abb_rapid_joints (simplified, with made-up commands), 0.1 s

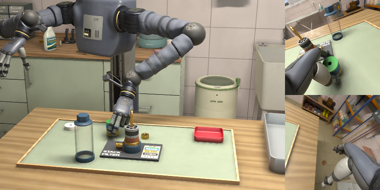R joints 81 15 -71 92 -134 94 -112, 594 8 241, 0 0 -100, 100 0 0, 96, tips 15 -12 123, 21 106 124, 4 106 125, -13 107 122, -28 104 102. L joints 82 84 -120 121 11 -45 120, 460 394 37, 24 -22 -94, -82 -57 -8, 42, tips 15 -18 124, 24 -74 125, 7 -75 125, -10 -42 56, -22 -42 51. Torso joints 746. Base. Camera 1605 1353 693, -77 -55 -33, -58 81 0
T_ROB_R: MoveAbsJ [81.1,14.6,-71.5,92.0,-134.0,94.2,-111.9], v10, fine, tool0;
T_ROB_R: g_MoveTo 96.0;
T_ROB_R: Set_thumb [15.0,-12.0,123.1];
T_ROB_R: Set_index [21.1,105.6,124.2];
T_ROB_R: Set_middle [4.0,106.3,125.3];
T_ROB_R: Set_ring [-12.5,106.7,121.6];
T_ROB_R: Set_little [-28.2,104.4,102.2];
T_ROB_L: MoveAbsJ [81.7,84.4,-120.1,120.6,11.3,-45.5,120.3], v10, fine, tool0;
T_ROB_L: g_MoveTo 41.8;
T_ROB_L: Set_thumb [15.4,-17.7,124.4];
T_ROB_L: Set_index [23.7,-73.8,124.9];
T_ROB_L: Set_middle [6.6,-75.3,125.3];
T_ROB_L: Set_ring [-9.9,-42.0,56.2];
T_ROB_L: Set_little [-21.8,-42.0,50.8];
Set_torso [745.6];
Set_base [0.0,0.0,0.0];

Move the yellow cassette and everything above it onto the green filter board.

T_ROB_L: MoveAbsJ [80.2,83.3,-120.4,119.8,9.0,-45.4,122.8], v80, fine, tool0;
T_ROB_L: g_MoveTo 27.2;
T_ROB_L: Set_thumb [16.3,-39.3,120.1];
T_ROB_L: Set_index [22.6,-64.0,123.1];
T_ROB_L: Set_middle [6.3,-63.4,122.1];
T_ROB_L: Set_ring [-10.4,-41.5,56.8];
T_ROB_L: Set_little [-21.3,-41.6,51.0];
Set_base [0.1,0.0,0.0];
